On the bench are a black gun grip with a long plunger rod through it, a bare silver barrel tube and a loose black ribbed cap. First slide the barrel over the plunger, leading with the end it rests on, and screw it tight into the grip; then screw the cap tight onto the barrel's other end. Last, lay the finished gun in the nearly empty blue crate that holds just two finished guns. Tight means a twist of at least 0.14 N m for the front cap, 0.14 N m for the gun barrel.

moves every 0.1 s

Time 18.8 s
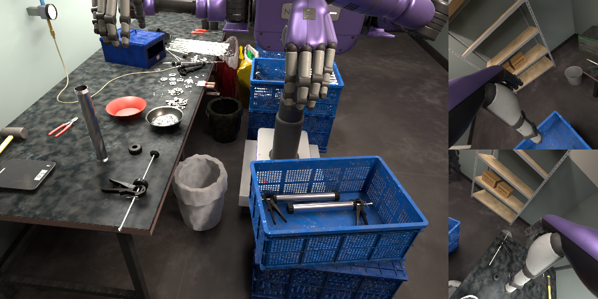C538 R424589532500600500488500401168t526482716i537682718m507683719r478684713l451681680e394591655 L555609469500600500511500599168t526519716i537318718m507317719r478316713l451319680e673573529

R500499502 L501499502
hold
R501499501i501500500m501500500r500482502l500496502
Ri503500500m502500500r501428488l503461511
Ri504500500m503500500r503397448l510407492
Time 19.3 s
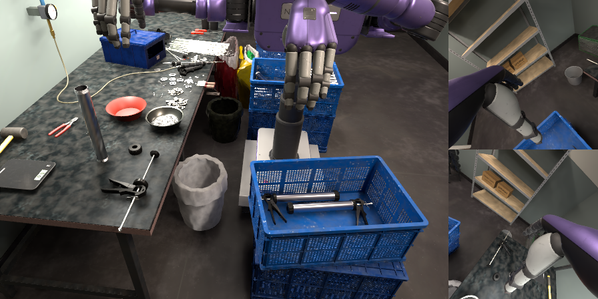C538 R424589532500600500488500401168t526482716i539682718m508683719r478632709l453655689e394591655 L555609469500600500511500599168t526519716i537318718m507317719r478316713l451319680e673573529

R500499502m503500500r504413407l513395443
Rr503461420l509433421
Rr502493458l502482438
Rl500501477
Rt500501500i501498501m500499500r500501497l501502490
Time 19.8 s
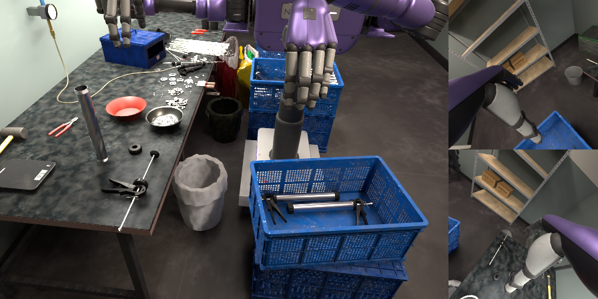C538 R424589532500600500488500401168t526481716i541682718m511683719r483570617l462567609e394591655 L555609469500600500511500599168t526519716i537318718m507317719r478316713l451319680e673573529

R498500501500502500500t500509502i501488501m500491500r500501498
R493502500500504500500t500514502i500485501m500488500
R487505498500508500500t500514501i500489500m500488500
R479508497499513500500i500490499m500488500
R475510496499516500500i500489500m500488500
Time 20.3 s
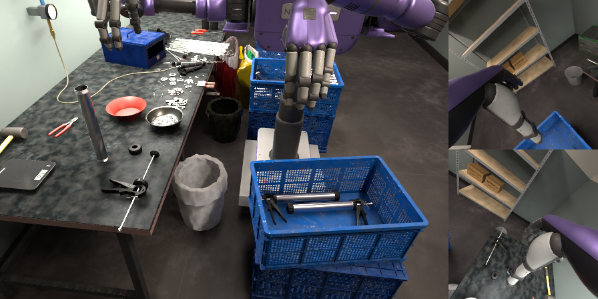C538 R416592531500600500472500404139t526499721i541662719m511666719r483570616l463568605e394592656 L555609469500600500511500599168t526519716i537318718m507317719r478316713l451319680e673573529

R473511497500517500500i500489500m500488500
R472512496500517500500t500503498i500488500m500488500
R471514495499517501500t500510500i500488500m500488500
R469517495500517502500t500512500i500488500m500488500
R467519495500518502500t500511500i500495500m500488500
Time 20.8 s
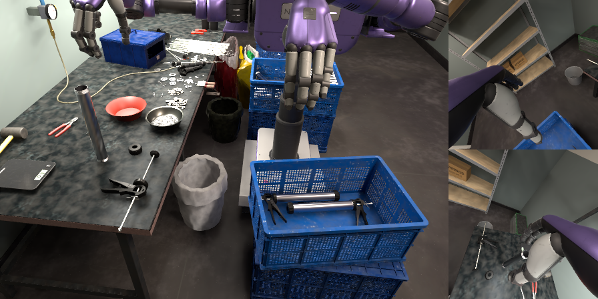C538 R400600528501600500442501418111t526508718i541644720m511646719r483570616l463568605e394593656 L555609469500600500511500599168t526519716i537318718m507317719r478316713l451319680e674573529

R467520495499518502500t500511500i500495500m500495500
R467521495500517502500t500511500i500497500m500496500
R466521495500517502500t500511500
R466522494500517502500t500502500i500497500m500496500r500500499l500500499e504503482
R466522494499517502500t500510500i500493500m500492499r500501496l500501496e503503480
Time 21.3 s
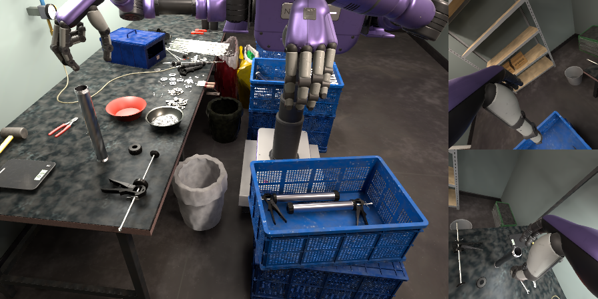C538 R381612524502600500418502442092t527521718i541639720m511639719r483570615l463568604e394595654 L555609469500600500511500599168t526519716i537318718m507317719r478316713l451319680e674573529

R467521495499517502500t500502500i500499500m500499500r499500500l500501500e502504478
R473518497500514502500t500512499i500496499m500497499r500500498l501501498e504505477
R480512497500510502500t500498500i500504500m500504501r500499503l501499502e504504477
R489506499499506503500m500503500e503502481
R497501501499503503500r500500502
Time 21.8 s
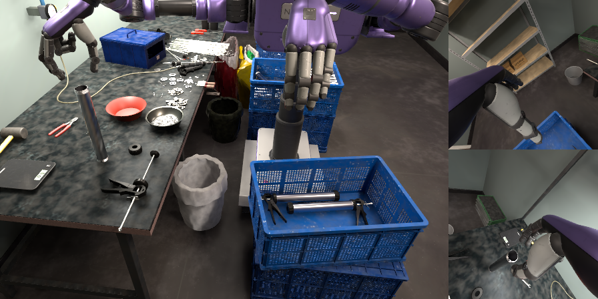C538 R370620522502600500408501460088t526525718i541639719m511640719r483570616l463568604e394596650 L555609469500600500511500599168t526519716i537318718m507317719r478316713l451319680e673573529

hold
R500499501t500499500
hold
hold
hold
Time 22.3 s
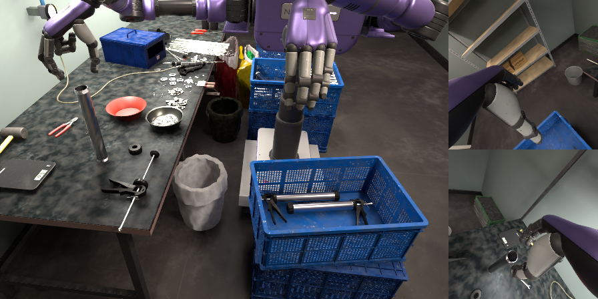C538 R369620522500600500408500460090t526524718i541640720m511640719r483570615l463568604e394596651 L555609469500600500511500599168t526519716i537318718m507317719r478316713l451319680e673573529

hold
hold
hold
R501498502
hold
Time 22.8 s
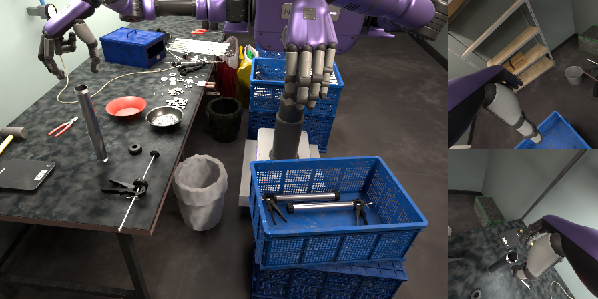C538 R370620522500600500408500460090t526524718i541640720m511640719r483570615l463568604e394596651 L555609469500600500511500599168t526519716i537318718m507317719r478316713l451319680e673573529

hold
hold
Rt500501500i500499500
R500503501t500505500i500495500m500491500
R500509501m500490500
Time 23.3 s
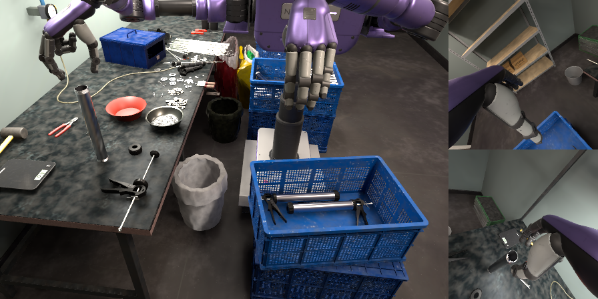C538 R370621522500600500408500460083t526527718i541637720m511635719r483570615l463568604e394597651 L555609469500600500511500599168t526519716i537318718m507317719r478316713l451319680e673573529

R499517499t500505500i500495500m500495500
R499523498t500504500i500495500m500497500
R499526498t500504500i500495500
R499525499t500504500
R500522501t500506499i500497499m500497499r500500499l500501499
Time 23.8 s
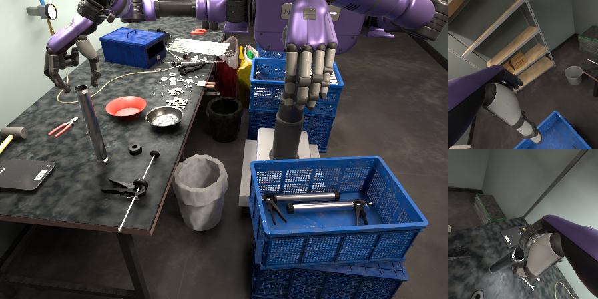C538 R369634521500600500408500460071t527533718i541630720m511630719r483570615l463568604e394599654 L555609469500600500511500599168t526519716i537318718m507317719r478316713l451319680e673573529

R500520501t500502500i500499500m501500500r499500500l500501500
R500519501i500501500
R500517502m500501501r500500501l500500501
R500512502
R501506501
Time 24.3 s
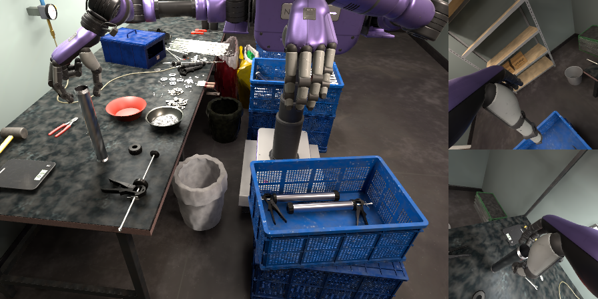C538 R369643521500600500408500460070t527534718i541630719m511630719r483570616l462569605e394601657 L555609469500600500511500599168t526519716i537318718m507317719r478316713l451319680e673573529

R501501501
hold
hold
Rt500505500i500496500m500496500
Rt500513500i500488500m500488500
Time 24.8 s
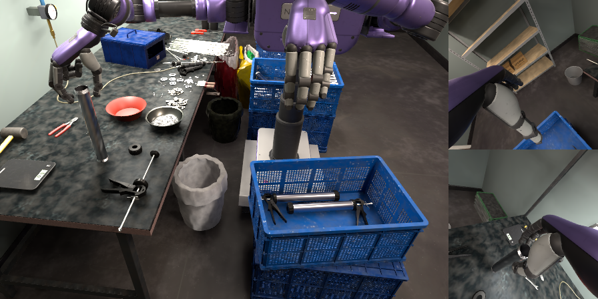C538 R369644521500600500408500460065t527537718i541628719m511628719r483570616l462568605e394601657 L555609469500600500511500599168t526519716i537318718m507317719r478316713l451319680e673573529

Ri500488500m500488500
Rt500511500i500488500m500488500
Rt499500500i500498500m500499500
Rt500506498i500497499m500497498r500500498l501500498
Rt501518495i499493498m500493497r500500495l501501495
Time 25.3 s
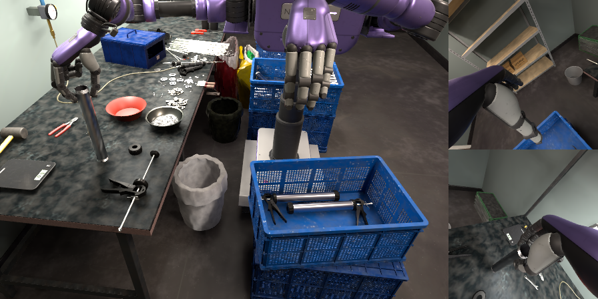C538 R369644521500600500408500460044t526547717i542617719m511617719r483570615l463569603e394601657 L555609469500600500511500599168t526519716i537318718m507317719r478316713l451319680e673573529

Rt503528492i498488497m500487495r500500495
R500499502i498488497r500500495l501501496
Rt502526493i498486497m499486496r500500495l501501496
Rr500501495l501501496
Rr500501495l501501496
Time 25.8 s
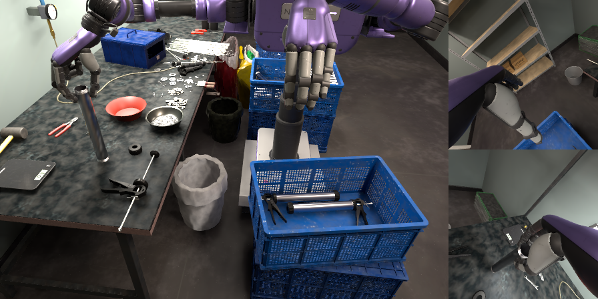C538 R369644521500600500408500460040t527549717i541616719m510615719r483571606l463571596e394601657 L555609469500600500511500599168t526519716i537318718m507317719r478316713l451319680e673573529

Rr500501495l500501496
R500498501 Lt500496501i500504501m500504500r500504500l500503502
R500494501r499501495l500501496 L502500505500500503500t500489501i500512501m500512500r500512500l500509505
R501489501 L505502509500499506500t500489501i500513501m500512500r500512500
R502479501r499502497l500501497 L510505514499498510500t499487500i500511500m500512500r500512500l500507504
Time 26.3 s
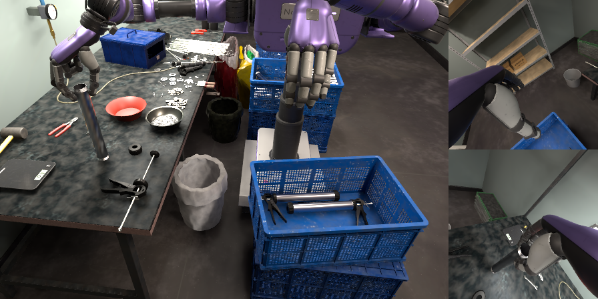C538 R369641521500600500408500460040t527549717i541616719m510615719r483572600l462572590e394601657 L556610471494600499510502599152t527507718i537331720m507329719r478328713l451327684e677575528

R503470501e503495477 L512507519500498514500t499488500i500511500m500512500r500512500l501509504
R506463501r500503499l500501499 L514508523501499516500t500487500i500511500m500512500r500512500l501510504
R511459501 L514510524502499517500t500487500i500511500m500512500r500512500l500511504
R516457501r499503499 L514510523503498516500t500488500i500511500m500512500r500512500l500512503
R521455501500499500500 L513511523503499516500t500489500i500511500m500512500r500512500l499512501e538541501
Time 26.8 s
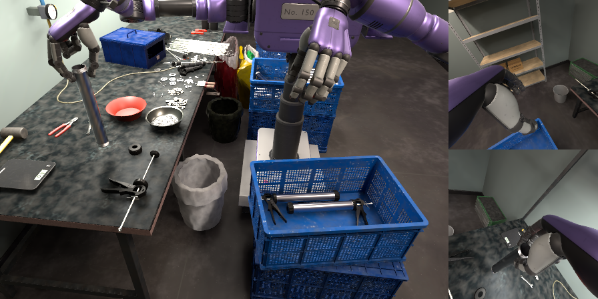C538 R374620520500600499408500460040t527549717i541616719m510615719r482575598l461573589e394597650 L561615483462592495505507600113t526487718i537349720m507348719r478348713l453351693e701594525

R527461502501496500500 L513511524503499516500t500489500i500511500m500512500r500512500
R535470502501493501500 L514511524503499516500t500490500i500511500m500512500r500512500
R543483501501489501500 L513512524503499516500t500490500i500511500m500511500r500511500l499506499
R549493502501486500500 L512513523502499516500t500499500i500501500m500501500r500505500l500504499
R552498502501484499500e503500489 L511513524502499516500t501489499i500505499m500503499r500503500l500504500
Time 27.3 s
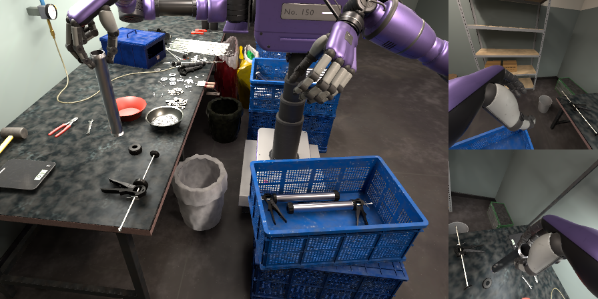C538 R396609521498600499417498444040t527549717i541616719m510615719r482575598l461573589e395595646 L567620495434575493499508600088t526475718i537361720m507361719r478363713l452359691e723617529

R553498502501483498500e502499489 L512512524502499516500t500497500i500502500m500502500l500501500e532547518
R553497502501483497500e503500487 L512513524502499517500t500501500i500501500m500501500e532548522
R554498502501483497500e503501485 L511513524501499517500t500492500i500506500m500504500e530551526
R554498502501483498500e504501483 L511514525501499517500t499500500i500501500m500501500e527553529
R553498502500483498500 L510514525501499517500t500500501e525553532
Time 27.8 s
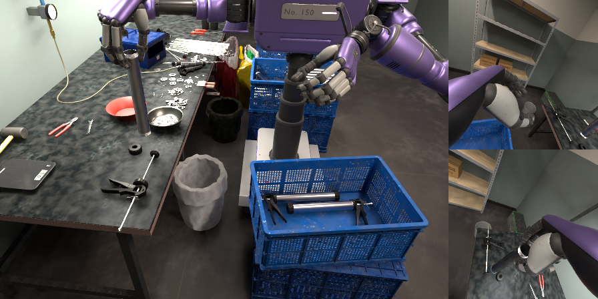C538 R425609521497600500439498421040t527549717i541616719m510615719r482575598l461573589e396594645 L573625507414550491493506600076t526468717i537367719m507365719r478364713l452360691e739643541

R554497502500483497500 L510514525501498517500t500505500e523553535
R553497502501484497500 L510513524501498518500e524546538
R549498502501485497500 L509513523500499517500e522543539
R547498502500485497500 L508513522500499515500e516544540
R545499502500486498500 L507512521501499515500e510544542
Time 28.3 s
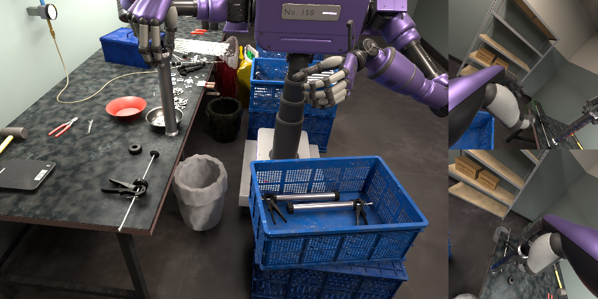C538 R452608521498600500465499407040t527549717i541616719m510615719r482575598l461573589e397593639 L577630519403522488488504599081t526472717i537365719m507365719r478364713l452360691e750668560

R543498503500487498500 L506511520501498515500e507544544
R545498502501486498500 L506511519500498514500e503542545
R548498502501485498500 L501511516500499512500e498539541
R552498502500484498500 L495511513501499510500e491533532
R553498502500483498500 L488509506501499506500
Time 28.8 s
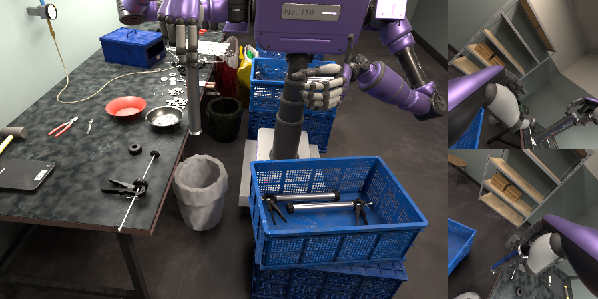C538 R478607521499600500492500400040t527549717i541616719m510615719r482576598l461573589e400592629 L578634526401501486486501599081t526472717i537365719m507365719r478364713l452360691e751690582

R553498503500483498500 L483507501
R553498502500484498500 L481506499501500501500
R554498502500484498500 L480506499
R555497503500483498500 L481506498e481504493
R554498502500483498500 L481505498e483502491
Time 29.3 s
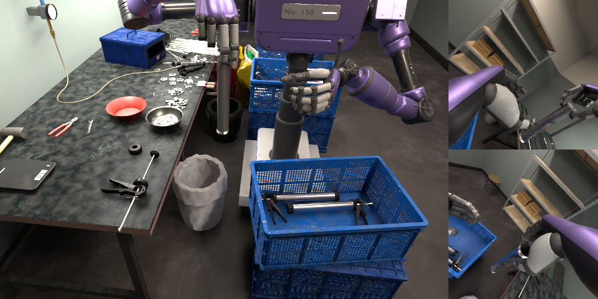C538 R507606521498600500524501403040t527549717i541616719m510615719r482576598l461573589e408591612 L567637525401499485485500599081t526472717i537365719m507365719r478364713l452360691e739697583

R553498502500484498500 L481505499e482503492
R553498502500484497500 L481506499e482504493
R553497503500484497500 L482505498e483503494
R549498503500485498500 L484504498e485501494
R539499503499488498500 L488503499e489500494
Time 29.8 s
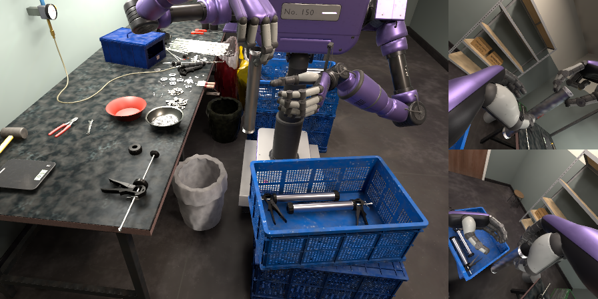C538 R534606521498600501551502414040t527549717i541616719m510615719r482576598l461573589e420590593 L557640523401499486486500599081t526472717i537365719m507365719r478364713l452360691e729700582

R526499502499492497500 L492502501
R512498502 L496500502
hold
R501499501t501526493i498486496m500487495
hold
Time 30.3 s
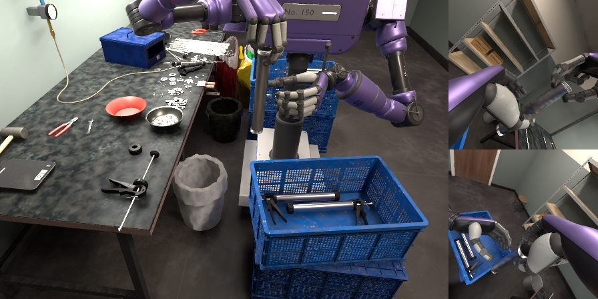C538 R539606521500600500555500417040t527549717i541616719m510615719r482576598l461573589e423590590 L556641523401500485485500599081t526472717i537365719m507365719r478364713l452360691e726700581

hold
hold
hold
hold
hold
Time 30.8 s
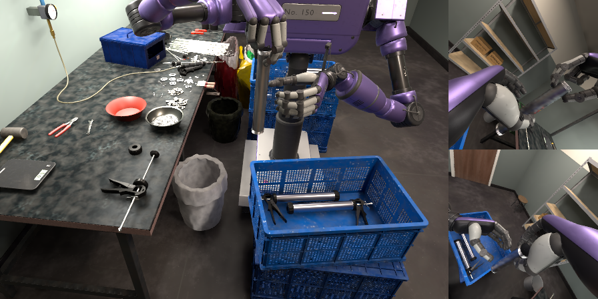C538 R539606521500600500555500416040t526549717i541616719m511615719r482576598l461573589e422591590 L556641523401500485485500599081t526472717i537365719m507365719r478364713l452360691e726700581

L500499502
L500499503
hold
hold
L499499501t500499500i500501500r500501500
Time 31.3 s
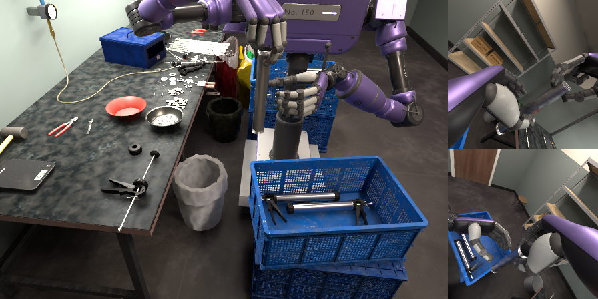C538 R539606521500600500555500416040t526549717i541616719m511615719r482576598l461573589e422591590 L556641524401500485485500599081t526472717i537365719m507365719r478364713l452360691e726701581

L497499501t500495500i500505500m500505500r500505500l500508500
L494499500l500509500
L489499500t500495500i500505500r500505500l500504500
L484498500t500496500i500505500m500504500r500505500l500503500e485498490
L482498499m500504500e483497489
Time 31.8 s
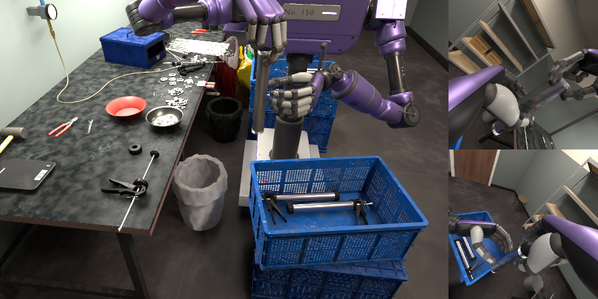C538 R539606521500600500555500416040t526549717i541616719m511615719r482576598l461573589e422591590 L550640523401500485485500599067t527465717i537373719m507371719r478371713l452368691e721701580

L481498498t500497500l500502500
L482498499501500499500t500497500i500502500m499500500
L484499499t500490499i500505499m500502500
L488498500t500499500i500501500m500501500
L493498500i500498500e495496493
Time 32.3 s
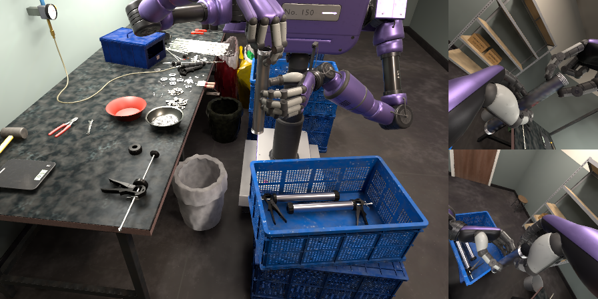C538 R539606521500600500555500416040t526549717i541616719m511615719r482576598l461573589e422591590 L541640522401501486486499599058t527459717i536377719m507374719r478372713l452370691e711701577

L497499501
hold
hold
hold
Lt500492500i500508500m500508500r500508500l500508500
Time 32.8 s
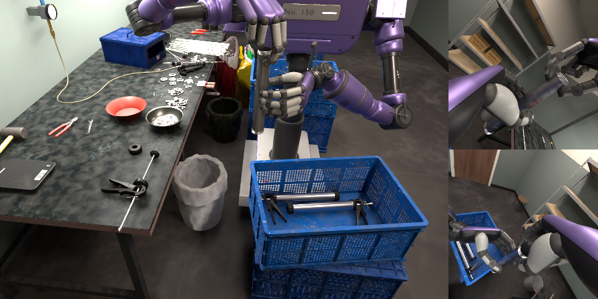C538 R539606521500600500555500416040t526549717i541616719m511615719r482576598l461573589e422591590 L541640522401501485485499599062t527462717i537374719m507374719r478373713l452370691e710701577

Lt500489500i500512500m500511500r500512500l500511500
Lt500489500i500512500m500511500r500512500l500512500
Lt500496500i500501500m500499500r500505500l500505500
Lt500491498i500503499m500500499l500502500
Lt501480494i500509497m500503498r500503499
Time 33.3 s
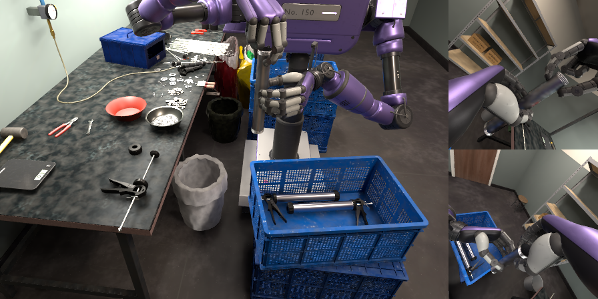C538 R539606521500600500555500416040t526549717i541616719m511615719r482576598l461573589e422591590 L541640522401501485485499599047t527454718i537382720m507381719r478383713l452382691e710701576

Lt502472492i500515496m500507498r500504499
Lm500507498
Lt502472493i499516496m500508498l500502500
Lr500505499
hold
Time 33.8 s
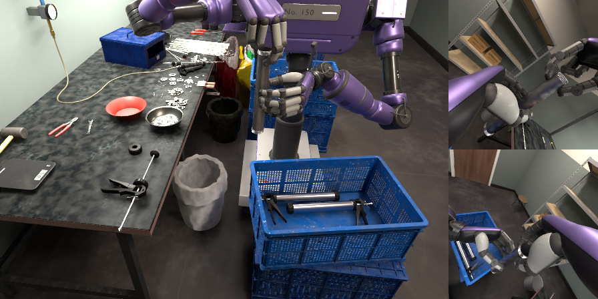C538 R539606521500600500555500416040t526549717i541616719m511615719r482576598l461573589e422591590 L541640522401501485485499599044t527453717i536383719m507383719r478383713l452384691e710701576

hold
Rt502519495i499490497m500490496
Rt501506499i500496499m500497499
Rt500499500i500501500m500501500l500500501
Rt500498500i500502500m500502500l500500501
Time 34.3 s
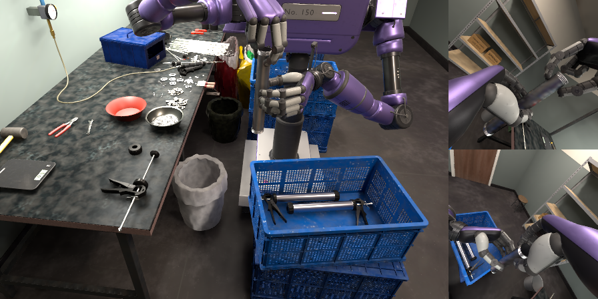C538 R539606521500600500555500416044t526547717i542617719m511617719r482576598l461573589e422591590 L541640522401501485485499599044t527454717i536383719m507383719r478384713l452384691e710701576

Rt500497500i499503500m500503500l501500500
R500499502t500496500i499504500m500504500l501500500
Rt500488500i500512500m500513500r500497507l502497504
Rt500481500i500520499m500519499r500499507l501498505
Rt500475501i500525500m500525500r501499508l501497509
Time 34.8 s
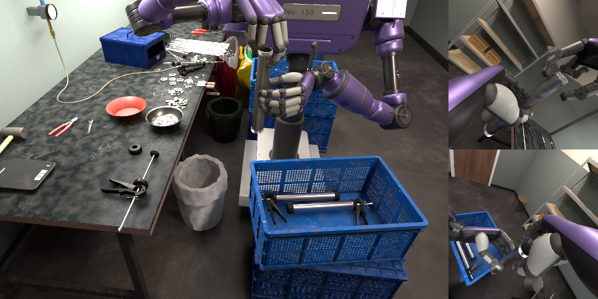C538 R539606521501600500555500416077t526531717i541635719m511635719r482574605l461571594e422591590 L541640522401501485485499599044t527453717i536383719m507383719r478384713l452384691e710701577

Rt500473500i500525500m500525500r501499504l500499504
Rt500473500i500524500m500525500r501495507l500500503
Rt500479500i500519500m500519500r500496506l500500503
Rr500498505l501500503
Rr499500503l501500503
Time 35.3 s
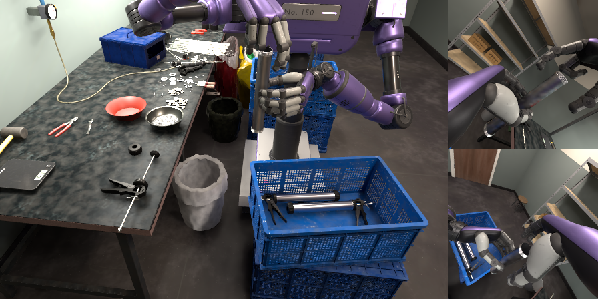C538 R539606521501600500555500416142t526498718i541666719m511666719r483570613l462570600e422591590 L541640522401501485485499599044t527453717i536383719m507383719r478384713l452384691e710701577

Rr500501503l501500503 Lt500472492
hold
Rl501499502
R501496501
R501492501l501499501
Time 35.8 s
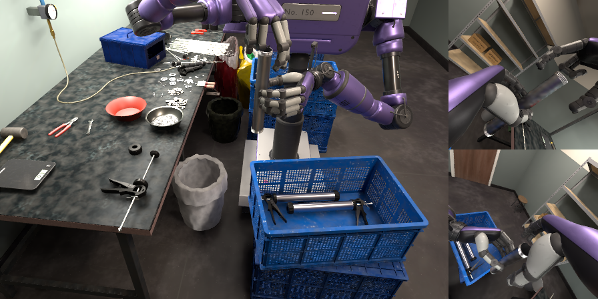C538 R539605521501600500555500416143t526497718i541666719m511666719r483570616l463569604e422590590 L541640522401501485485499599044t527453717i536383719m507383719r478384713l452384691e710701577

R500483502
R500476502
R498472501e507488494
R493473498
R481480493
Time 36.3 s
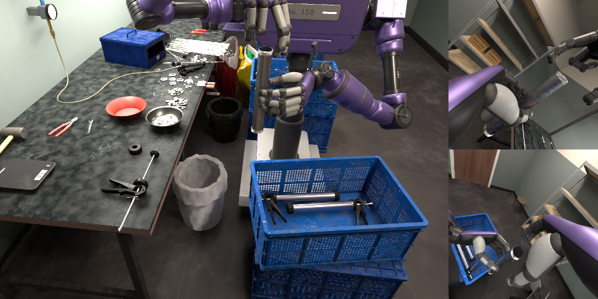C538 R537592520500600500555500417143t526497718i541666719m511666719r483570616l463569604e424584589 L541640522401501485485499599044t527453717i536383719m507383719r478384713l452384691e710701577

R468489487 L500500501
R458497482
R454502481499499499500
R455510482498497500500
R458518482498496501500
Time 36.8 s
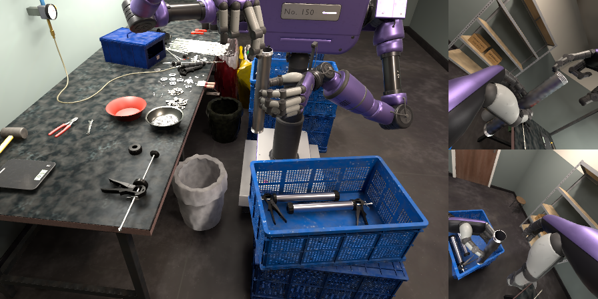C538 R514594510501600499559499419143t526497718i541666719m511666719r483570616l463569604e417589597 L541640522401501485485499599044t527453717i536383719m507383719r478384713l452384691e711701577

R460525483497495501500e487522516 Lt499472492i500515496r501505498
R461529484497494501500
R461530485496493501500
R461531484496493501500
R461532484497493501500 Lr501504499
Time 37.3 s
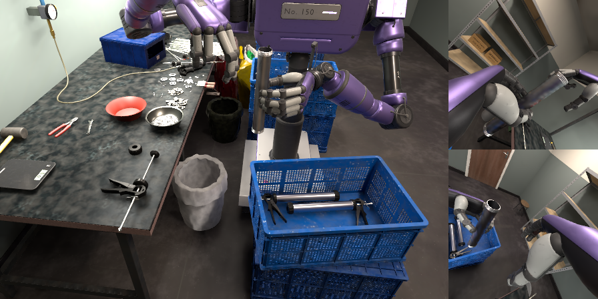C538 R492611500501600493570495429143t526497718i541666719m511666719r483570616l463569604e408601610 L541640521401501485485499599044t527453717i537383719m507383719r478384713l452384691e711701577

R461531484497493501500
R461530484497493501500
R461530484496493501500
R461531484497494501500e500514502
R461531485497494501500
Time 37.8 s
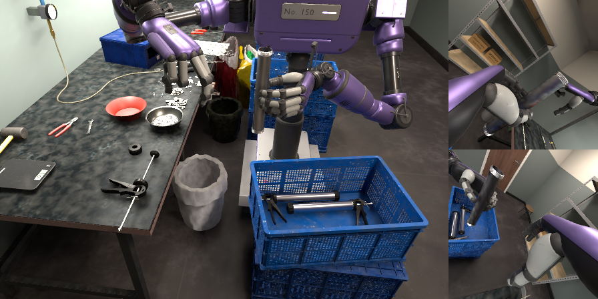C538 R470628490502599488581491441143t526497718i541666719m511666719r483570616l463569604e405609617 L541640522401501485485499599044t527453717i537383719m507383719r479384713l452384691e711701577

R462531485497493502500
R462530484496493502500
R461531484497494502500
R461531484497494502500
R462531483497493502500
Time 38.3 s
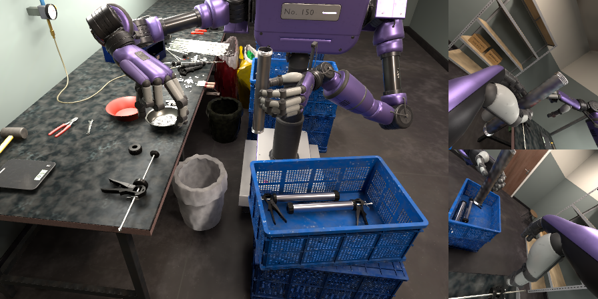C538 R448645481504598482589488456143t526497718i541666719m511666719r483570616l463569604e406616617 L541640521401501485485499599044t527453717i537383719m507383719r479384713l452384691e711701577

R463531484497493502500e514508475
R462531484497494503500
R462530484497494503500
R462530484497494504500
R464531484497494504500
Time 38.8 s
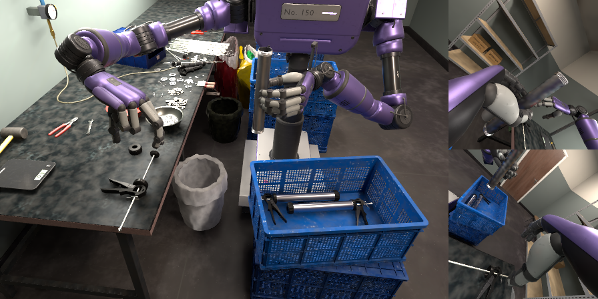C538 R426663471508597476595485471143t526497718i541666719m511666719r483570616l463569604e411620608 L541640521401501485485499599044t527453717i537383719m507383719r479384713l452384691e710701576

R469533487498495504500
R477534490499496504500
R488537495499498505500
R497539499e515508483
R501540501e512511488
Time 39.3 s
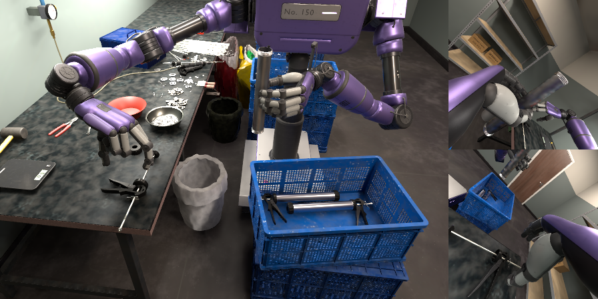C538 R417684467508596475597486478143t526497718i541666719m511666719r483570616l463569604e419624597 L541640522401501485485499599044t527453717i537383719m507383719r479384713l452384691e710701577

R501537501e514512487
R502531502e515512484
R502520502e514506484
R502509502
hold
